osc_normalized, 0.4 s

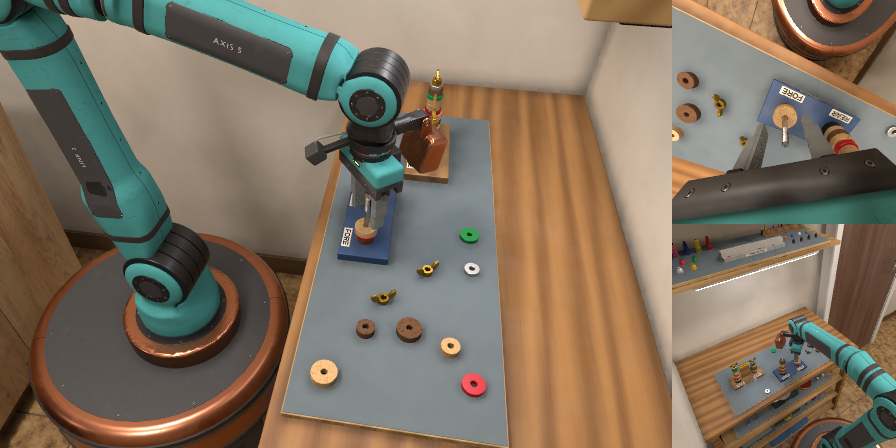R 472 -62 97, 0 0 -100, -58 82 0, 48. Camera 496 -712 712, -8 70 -71, 99 12 0

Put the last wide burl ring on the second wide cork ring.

[0.157, -0.326, 0.268, 0.001, -0.004, 0.051, 0.10]
